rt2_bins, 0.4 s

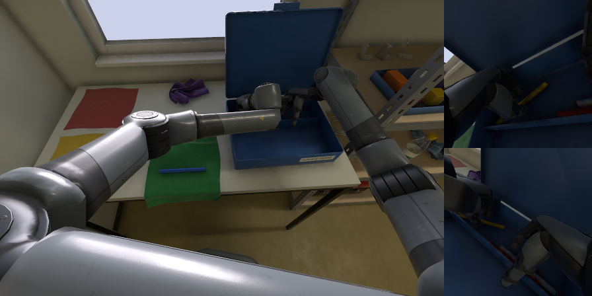R 692 -141 851, -26 26 -93, 85 52 -9, 43, tips 17 -17 120, 24 50 124, 6 36 73, -12 33 68. L 670 1 830, 2 1 -100, -83 -56 -2, 24, tips 17 -27 124, 25 -67 124, 6 -67 124, -13 -41 67. Base. Head 10 56. Camera 120 12 1399, 55 10 -83, 17 -99 0

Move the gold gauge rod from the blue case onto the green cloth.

0 128 128 128 128 128 128 139 128 128 128 128 128 128 128 128 128 128 128 128 128 128 120 128 128 128 192 128 128 128 128 128 128 128 128 128 128 128 128 128 128 128 128 128
